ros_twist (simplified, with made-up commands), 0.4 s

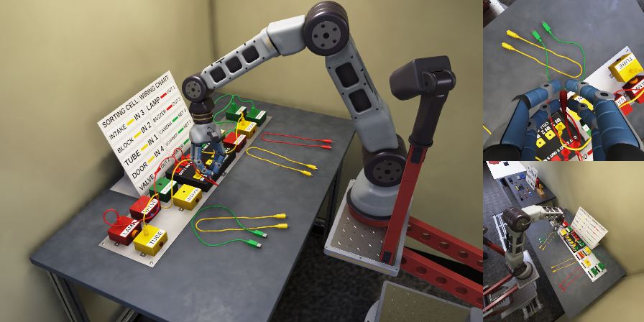R 782 193 178, -17 20 -96, 61 79 5, 5, tips 18 -10 147, 18 10 147, -18 13 147, -18 -12 147. Base. Camera 270 1028 930, 35 -72 -60, -91 -42 -2

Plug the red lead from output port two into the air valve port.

twist: {linear: {x: 0.222, y: 0.134, z: -0.014}, angular: {x: -0.51, y: -0.66, z: 0.08}}
gripper: {position: 0.005}
thumb: {thumb_x: 0.000, thumb_y: 0.000, thumb_z: 0.000}
index: {index_x: 0.000, index_y: 0.000, index_z: 0.000}
middle: {middle_x: 0.000, middle_y: -0.003, middle_z: 0.000}
ring: {ring_x: 0.000, ring_y: 0.003, ring_z: -0.001}
cmd_vel: {linear: {x: 0.000, y: 0.000}, angular: {z: 0.000}}
